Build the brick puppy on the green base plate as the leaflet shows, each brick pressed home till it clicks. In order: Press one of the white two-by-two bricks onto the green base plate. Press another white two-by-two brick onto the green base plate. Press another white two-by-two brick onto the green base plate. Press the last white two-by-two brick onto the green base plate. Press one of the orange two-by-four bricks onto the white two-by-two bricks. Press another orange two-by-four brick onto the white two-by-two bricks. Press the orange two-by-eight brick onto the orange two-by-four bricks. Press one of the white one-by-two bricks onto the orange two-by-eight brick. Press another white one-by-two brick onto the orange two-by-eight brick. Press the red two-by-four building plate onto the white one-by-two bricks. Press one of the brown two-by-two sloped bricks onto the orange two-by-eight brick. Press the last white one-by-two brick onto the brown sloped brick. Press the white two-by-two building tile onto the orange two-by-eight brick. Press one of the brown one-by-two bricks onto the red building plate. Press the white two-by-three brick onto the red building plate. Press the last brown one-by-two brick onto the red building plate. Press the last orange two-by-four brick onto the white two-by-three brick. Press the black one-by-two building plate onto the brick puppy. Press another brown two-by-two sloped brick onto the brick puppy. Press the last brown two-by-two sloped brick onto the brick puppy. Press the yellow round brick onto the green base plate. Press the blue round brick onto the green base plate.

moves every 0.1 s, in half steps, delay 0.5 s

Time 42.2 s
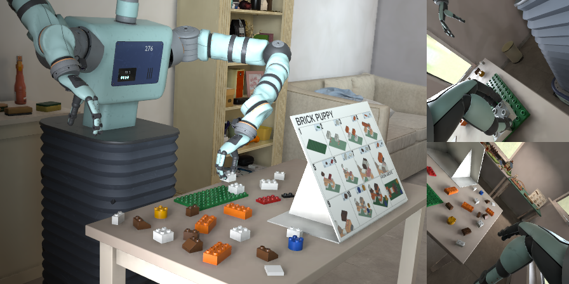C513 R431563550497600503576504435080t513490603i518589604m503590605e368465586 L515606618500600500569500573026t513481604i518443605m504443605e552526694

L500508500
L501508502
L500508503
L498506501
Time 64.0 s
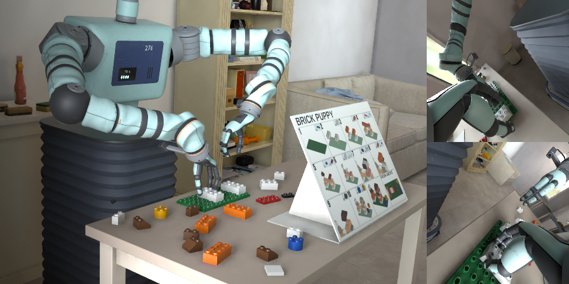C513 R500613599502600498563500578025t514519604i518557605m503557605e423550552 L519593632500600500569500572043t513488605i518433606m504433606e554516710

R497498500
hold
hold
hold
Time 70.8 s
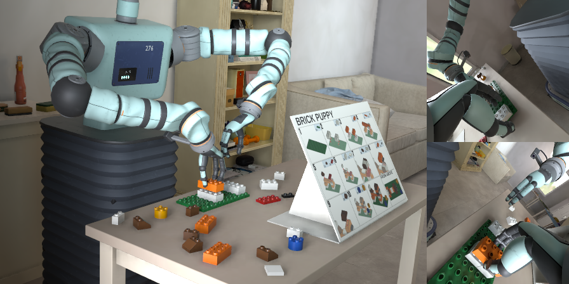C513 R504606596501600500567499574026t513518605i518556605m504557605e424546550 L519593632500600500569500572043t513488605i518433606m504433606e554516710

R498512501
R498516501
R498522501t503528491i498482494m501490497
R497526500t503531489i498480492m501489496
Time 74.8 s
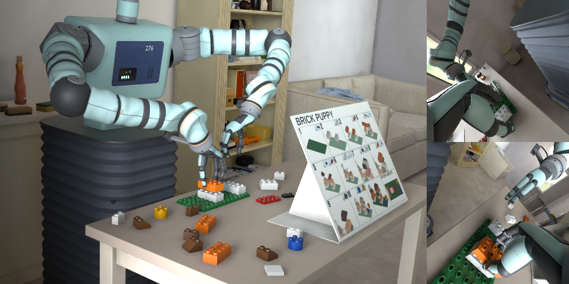C513 R504606596502600498570500571026t513518605i518556605m504556605e424546550 L519594632500600500569500572043t513488605i518433606m504433606e554517710

hold
hold
R498496501501494502500
R500496503501490502500
R501496502503490500500
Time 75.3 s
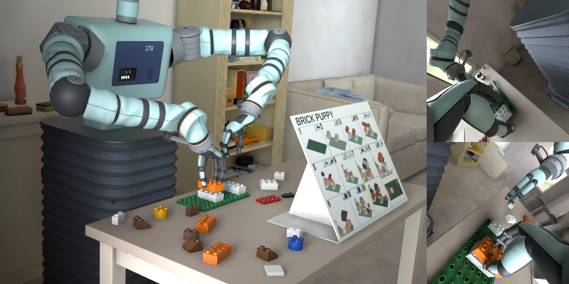C513 R504606596502600498570500571026t513518604i517556605m504556605e423546550 L519594632500600500569500572043t513488605i518433606m504433606e554517710

R500496500503490500500
hold
hold
hold
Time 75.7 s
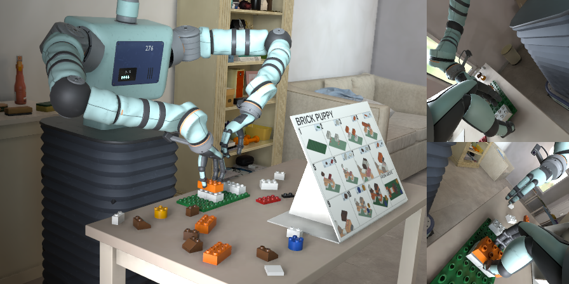C513 R504606596501600499569500573026t513518604i518556605m504556605e424546550 L519594632500600500569500572043t513488605i518433606m504433606e554517710

hold
R500500503497502500500
R500502503t503526492i499483494
R497504502
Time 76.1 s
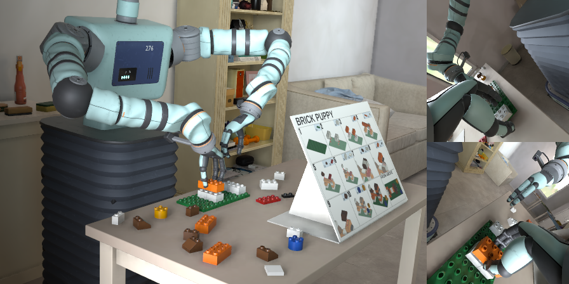C513 R504606596501600500564499577026t512518604i518556605m504556605e425546551 L519594632500600500569500572043t513488605i518433606m504433606e554517710

R497508500
R498508501
R498512501
R498514501t503528491i499482493m501490496
R497518500t503529490i499481493
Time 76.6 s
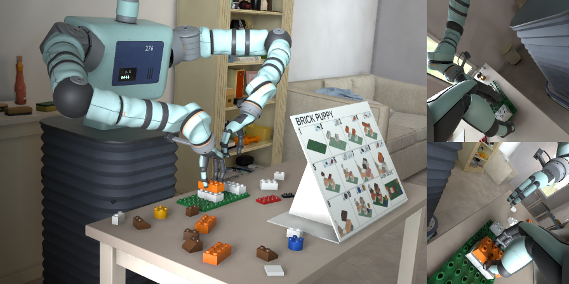C513 R504606597501600499565500576026t513518604i518556605m504556605e425547551 L519594632500600500569500572043t513488605i518433606m504433606e554517710

R497522500t503532489i499481493
R497524500t503535487i500479492m499489497
R497526500t503537485i500478491m499489496
R497526500t504538484
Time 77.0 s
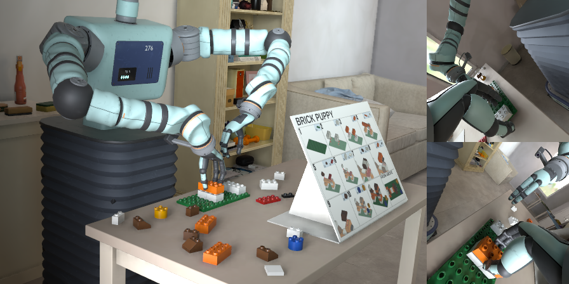C513 R504608597501600499565500576026t513517604i518556605m504556605e425547551 L519593632500600500569500572043t513488605i518433606m504433606e554517710

R497526500i500478491m500489496
hold
hold
hold
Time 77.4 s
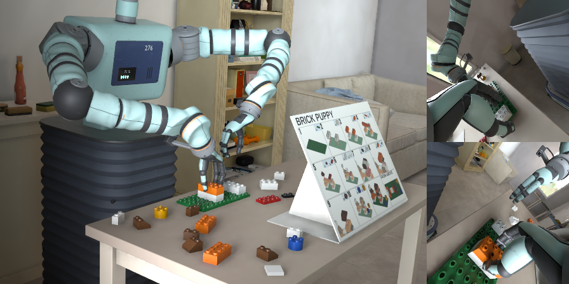C513 R504609597501600499565500576025t513517604i517555605m505555604e425548552 L518593632500600500569500572043t513488605i518433606m504433606e554517710

R496512501t501521495i498489497m500495499
R497500502t499500500i499500500m499500500
R497498502t499499500i499501500m500501500
R497496502t499499500i500502500m500502500
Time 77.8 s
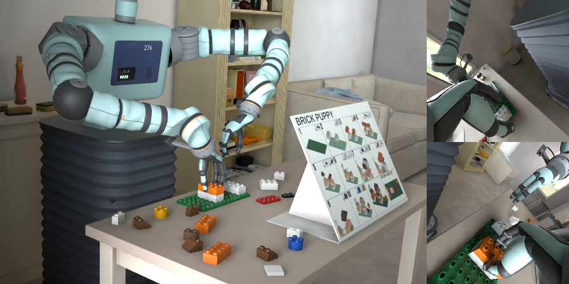C513 R504609597501600499565500576025t513517604i519554605m503555604e425548552 L518593632500600500569500572043t513488605i518433606m504433606e554517709

R497484502t500499500i500502500m500502500
R497468500502504499500t500498500i500502500m500503500
R497456485502518499500t500494499i500509500m500508500
R497454468500534500500t500491499i499514500m500514500
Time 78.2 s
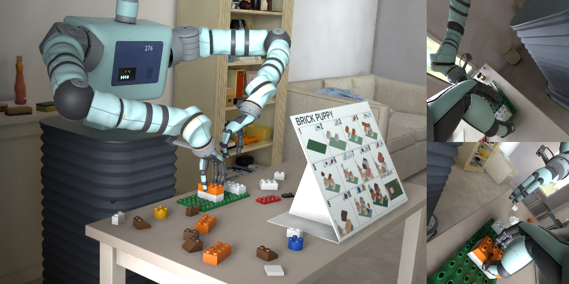C513 R504609597501600499565501576028t514515604i519555605m503555604e426548552 L519594632500600500569500572043t513488605i518433606m504433606e554517710

R495464445500548500500t499487500i499519500m500518501
R494474426500558500500t499487500i499518500m500518500
R493482417501560502500m500512500
R494488414501560502500t500495500
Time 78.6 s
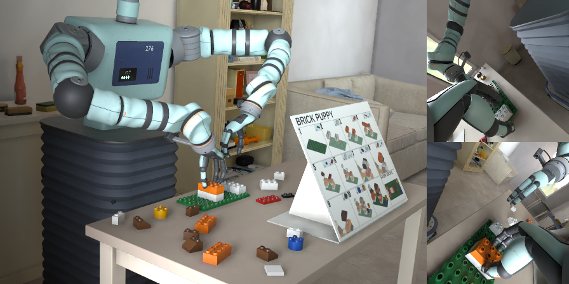C513 R504605597501600499566500575031t513513604i519557605m503558604e425546551 L519593632500600500569500572043t513488605i518433606m504433606e554517710

R496496410500560500500
R496504410500556500500
R493508417500552500500
R493510424500546500500
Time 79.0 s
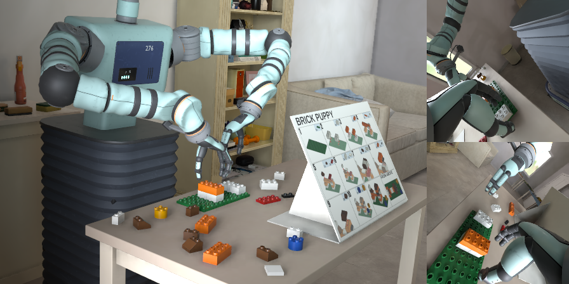C513 R504598585500600499588500548062t513501604i518576605m503575605e417539547 L519593632500600500569500572043t513488605i518433606m504433606e554516710

R495514437498536501500
R497514451497528500500
R498514465499520498500
R498512480500512500500
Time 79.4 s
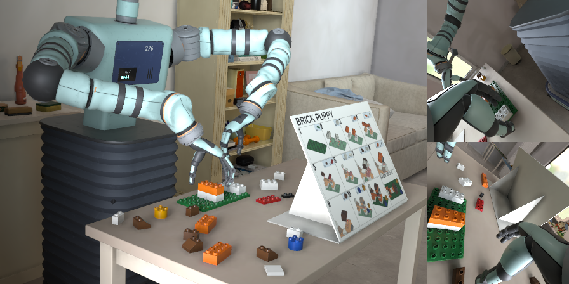C513 R503597565500600501600500505072t513496604i518582605m503581605e410537545 L519593632500600500569500572043t513488605i518433606m504433606e554517710

R499504491500506500500
hold
hold
hold
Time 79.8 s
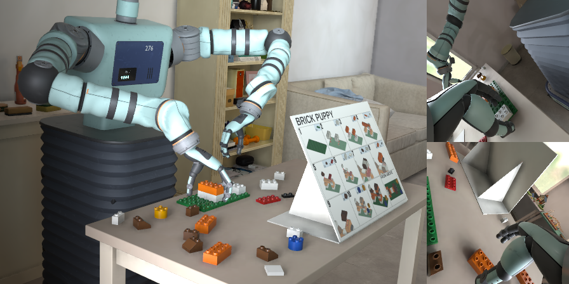C513 R502600550500600501597501476072t513496604i518582605m503581605e408539545 L519593632500600500569500572043t513488605i518433606m504433606e554517710

hold
hold
hold
hold
R500512503t500507500i500494500m500494500
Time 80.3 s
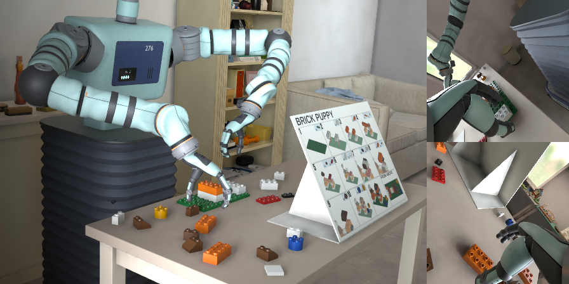C513 R502602547500600501595501470072t513496604i518582605m503581605e408540545 L519593632500600500569500572043t513488605i518433606m504433606e554516710

R500528503497500500500t500512500i500489500m500488500
R498538501t500513500i500488500m500487500
R498542501t500512500i500488500m500488500
R498536501t500512500i500488500m500488500
R500526503t500512500i500488500m500488500
R500510503t500510500i500489500m500489500
R498500501t500508500i500495500m500495500
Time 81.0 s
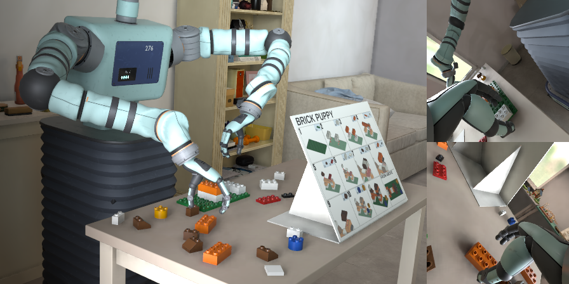C513 R502607547500600500595500470057t513504604i518574605m503574605e409542546 L519593632500600500569500572043t513488605i518433606m504433606e554517710

Rt500504499i500496499m500499499
Rt502519494i499488496m501495497
Rt503531488i499480493m501490496
R498498501t504535485i499477491m501488496
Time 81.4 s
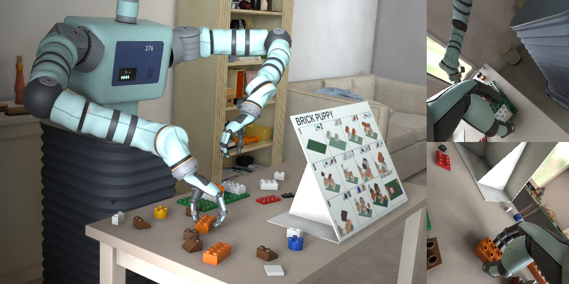C513 R502614547500600500595500470030t513517604i518560605m503560605e410547548 L519594632500600500569500572043t513488605i518433606m504433606e554517710

R498494501t504535485i499476491m500486496 L500496503
R500480503500498500500m500486495 L509492516
R500462507500494500500e503472493 L521488529
R503444525500484500500 L536486548
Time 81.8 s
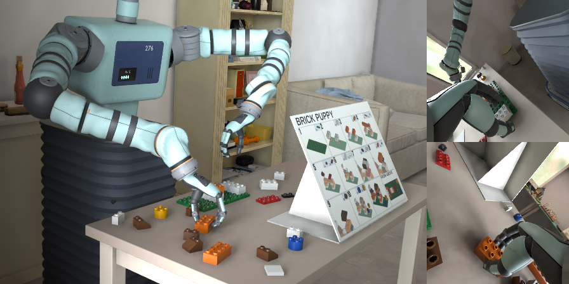C513 R502614547500600500595500470027t513519604i518558605m503558605e410547548 L519593632500600500569500572043t513488605i518433606m504433606e554517710

R509434545500472500500t504533485i499477491 L547490560
R515438570500462500500t503533486m501487495 L546498563
R523446592500456500500t503532487i499478492 L542504553
R526458604500454500500t503531487m500488495 L532508539
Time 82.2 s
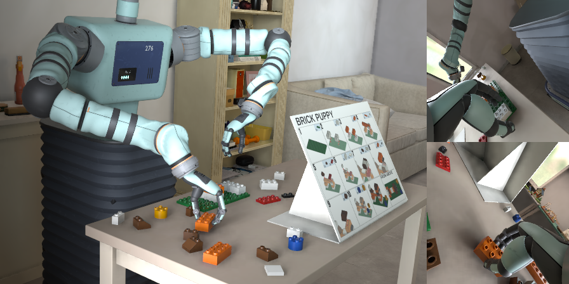C513 R502611547500600500596500472025t513520604i518558605m503558605e409544547 L521592635500600500569500572043t513488605i518433606m504433606e553516714

R526470606501454502500t504531488i497479493m500488496 L521508527
R525480609501452502500i497480493 L509504513
R526486611502452499500t504530488
R525494612502452499500
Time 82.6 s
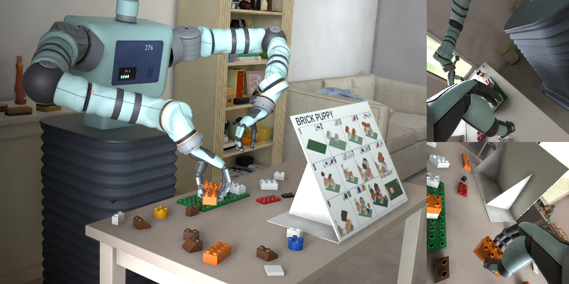C513 R505599559500600499600500494025t513520604i519557605m504558605e411538546 L530592646500600500569500572043t513488605i518433606m504433606e552516725

R524504608501452502500t503529489i499481493m500489496
R523514599501454502500t503528490
R520522588502458499500t503527490
R514532568502464499500m500490496
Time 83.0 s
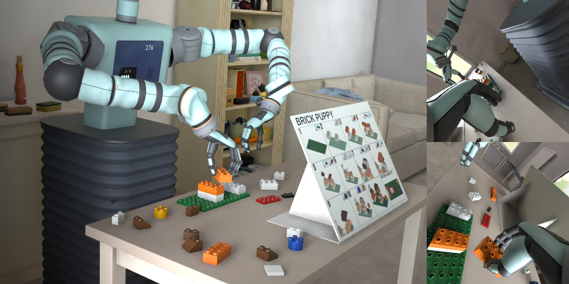C513 R511594583500600499595500530025t513520604i518557605m504558605e421537547 L535594651500600500569500572043t513488605i518433606m504433606e550516731

R508538546502472499500
R502534523500484500500 L497496500
R497526507499492498500
R498514501
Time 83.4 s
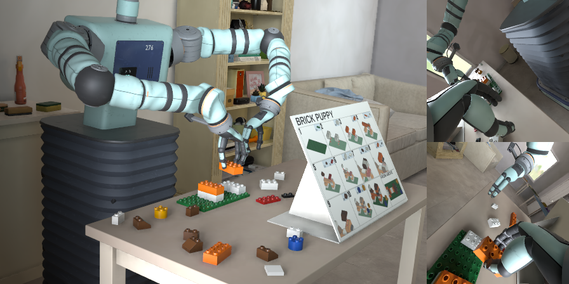C513 R517596606499600500578501562025t513519604i518557605m504558605e436540554 L535594651500600500569500572043t513488605i518433606m504433606e550516731

R497502500
hold
hold
hold
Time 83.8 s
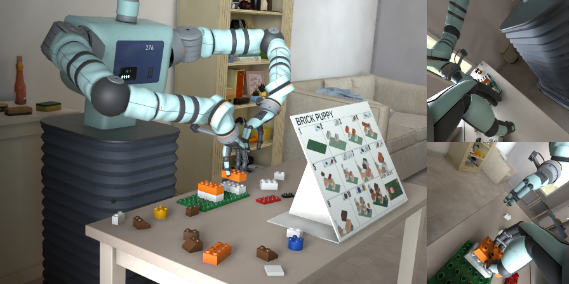C513 R519604615499600500566501575025t513519604i518557605m503558605e443546561 L535594651500600500569500572043t513488605i518433606m504433606e550516731

hold
hold
R496496498 L494496499
L493496497
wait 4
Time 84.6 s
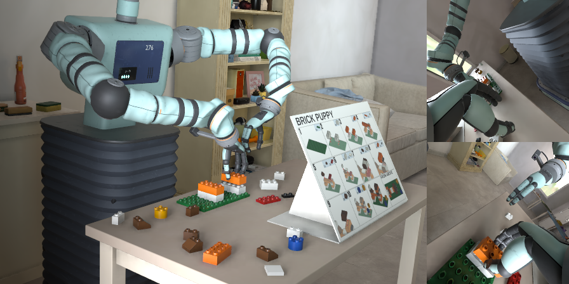C513 R519605615500600500565500576025t513519604i518557605m503558605e443548561 L535594651500600500569500572043t513488605i518433606m504433606e550516731

R498498504
R498500504502498499500
R498502501
R498504501
R498504501
R497506500
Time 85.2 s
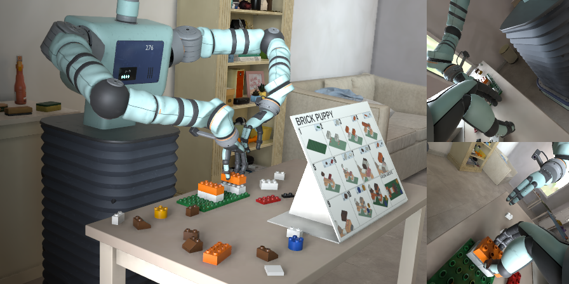C513 R519605614500600500565500576025t513519604i518557605m503558605e443548561 L534593651500600500569500572043t513488605i518433606m504433606e550516731

R496508501
R496512501t503529489m500490496
R496516501t504532488i499480493m500489496
R494520499t504535486i499478492m500488496
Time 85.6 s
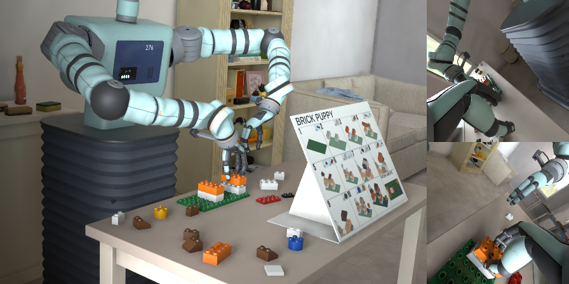C513 R519606615500600500565499576025t513519604i518557605m503558605e443549562 L534593651500600500569500572043t513488605i518433606m504433606e550516731

R496524498t504536485i499477491m501488496
R496528498
R496532498
R496534498498500501500
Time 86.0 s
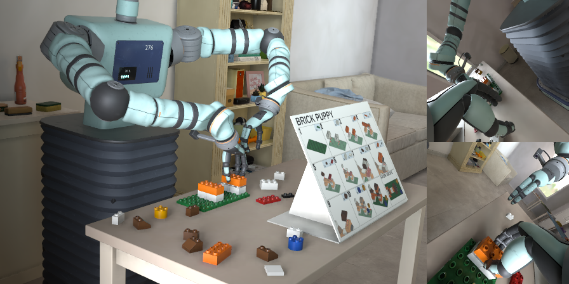C513 R519607615501600500565499576025t513519604i518557605m503557604e443550562 L534593651500600500569500572043t513488605i518433606m504433606e550516730

R499498498500500500500
hold
hold
hold
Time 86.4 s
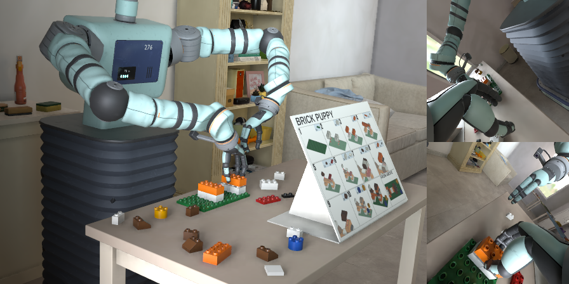C513 R519608615501600500565499576025t512519604i517556605m503557604e443550562 L534593651500600500569500572043t513488605i518433606m504433606e550516730

hold
hold
R496498501498500501500t504535486
R496494501t504534487i500479492m500489496
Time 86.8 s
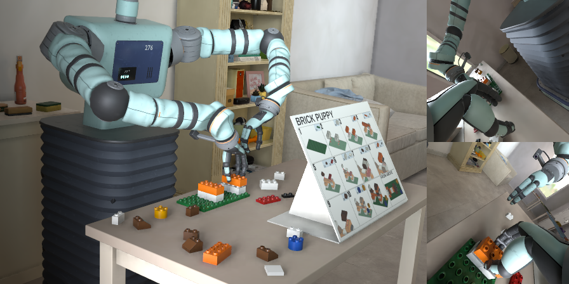C513 R520607615501600501565499576025t512519604i517556605m503557605e443550562 L534594651500600500569500572043t513488605i518433606m504433606e550517730

R494492502 L497498500
R493492500497500500500t504532488i500480493
Rt504531488
hold
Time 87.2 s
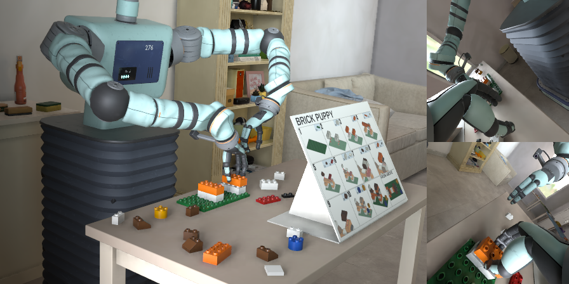C513 R520607615502600500565499576025t512519604i517556605m503557605e443550562 L534593651500600500569500572043t513488605i518433606m504433606e550516731

Rt503530489i500481493m501490496
hold
Rt502529489
Rt502529490
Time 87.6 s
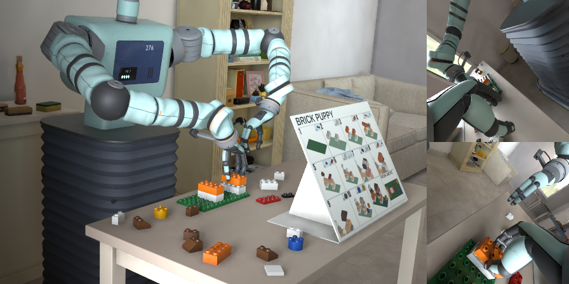C513 R519606615501600499565500576025t512519604i516557605m503557605e443549561 L534594651500600500569500572043t513488605i518433606m504433606e550516731

hold
R497498502503496500500
hold
R498498501503498500500
R497500500
R497502500t503530489i501481493
R497504500
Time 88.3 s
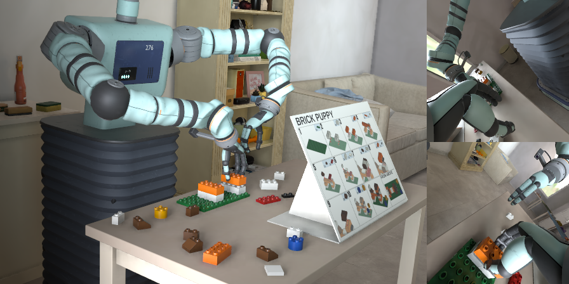C513 R519606615501600498565501576025t512519604i516557605m503557605e443549561 L534594651500600500569500572043t513488605i518433606m504433606e550516731

R498506501
R498510501t503532488i499480493m501489496
R496514501i499480492
R496518501t502533487
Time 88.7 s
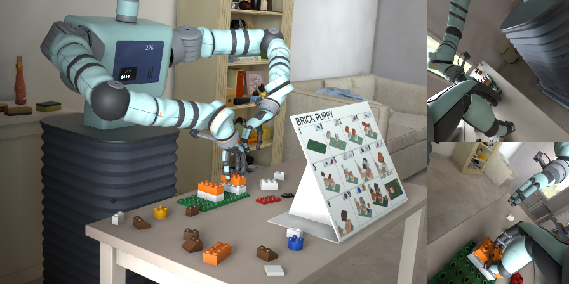C513 R519607615500600501563499578026t512518604i516557605m503557605e443549562 L534594651500600500569500572043t513488605i518433606m504433606e550516731

R497522500i500479492
R497522500t504534486
R497524500
R496528501
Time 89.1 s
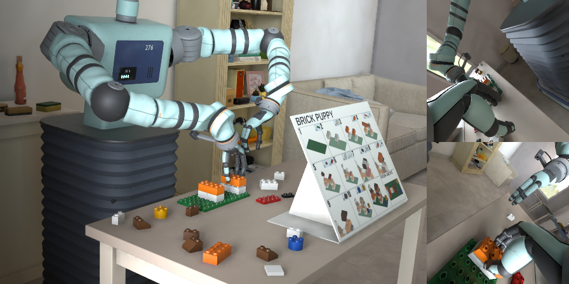C513 R519608615501600500563499577025t512518604i518556605m503557604e443550562 L534593651500600500569500572043t513488605i518433606m504433606e550516730

R496528501498498501500t504536485i498478491m500489496
hold
R499498498500500500500
hold
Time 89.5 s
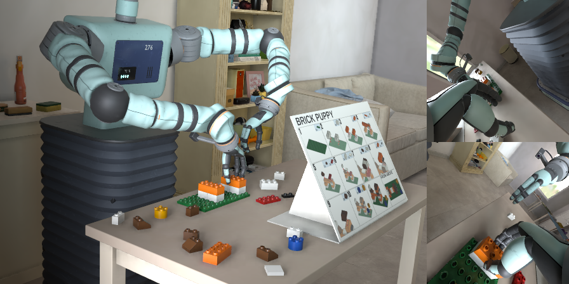C513 R519609615501600501563499577025t512518604i518556605m504556604e443551563 L534594651500600500569500572043t513488605i518433606m504433606e550517730

hold
R496502501
hold
hold
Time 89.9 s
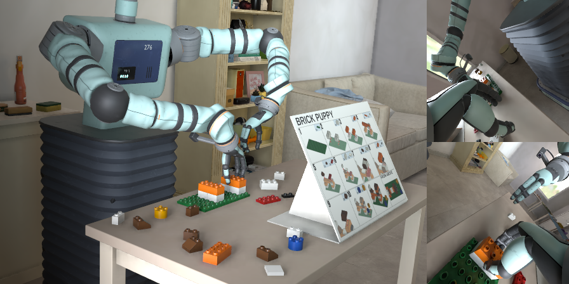C513 R519609615501600500563499578025t512518604i515555604m503556603e443551563 L534593651500600500569500572043t513488605i518433606m504433606e550517730

R496500501501500502500t502520495i502488497m501494498 L509488496500494500500t500505500i500495500m500495500
R496498501t501500500i500500501m500499500 L523476494500486500500t500511500i500489500m500489500
R497496502500500500500t500499500i500501500m500501500 L536466492500474500500t500515500i500486500m500486500
R497494502t500498500i499501500m500501500 L547462487500462500500
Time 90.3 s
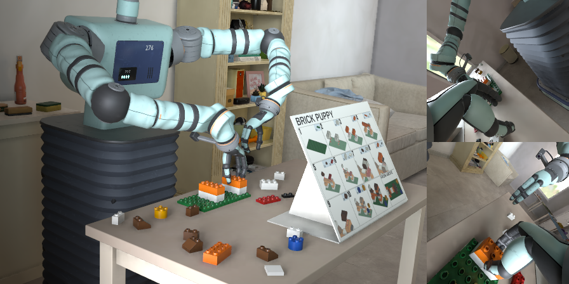C513 R520608615501600500563499578025t511518604i513556604m503556604e443551562 L534594651500600500569500572043t513488605i518433606m504433606e550517730

R496482501i499502499m500502499 L562464484500450500500
R493464497t500498500i499502500m500503500 L571472482500440500500
R478452486t501493499i501509500m500508500 L572482481499432498500
R458448471t501495500i502507500m501508501 L572490481500430497500e503474480
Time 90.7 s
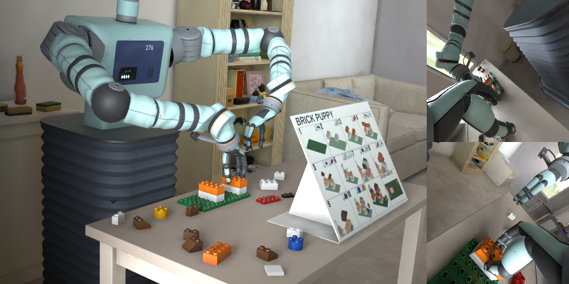C513 R519608615500600500563500578027t511517604i514557605m503557604e443550562 L537591650500600500565500576050t513492605i518429606m503429606e550515731

R433456457t501497500i502506500 L571500479502430499500e507474468
R412468444t501500501i503503501 L571508479499428498500
R410480441 L569520481499428498500
R416488446501498504500t500501500i502501500 L568530482500432497500
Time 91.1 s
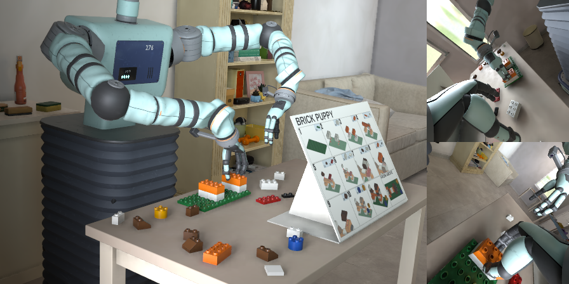C513 R519605615501600500563499578031t511515604i513559605m503559604e443548561 L551584647499600500533500594072t513504605i518419606m503419606e549511733

R430492456t500501500 L565538484500440497500
R443494464 L558544486500448497500
R457496474 L547546487500458497500
R471496483 L535544490500470497500
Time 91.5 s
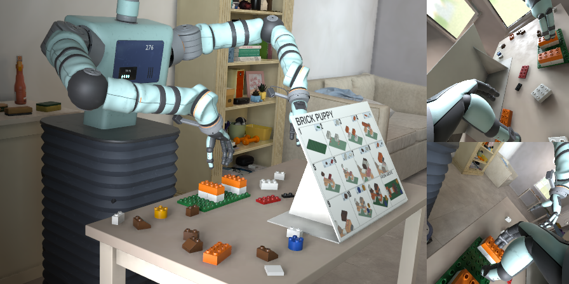C513 R506595606501600500563499577043t512510604i515566605m503566605e429541551 L567585642499600500479500598073t513504605i518419606m503419606e550506728

R484498491 L523536494499480498500
L513526498499488498500
L504512499
hold
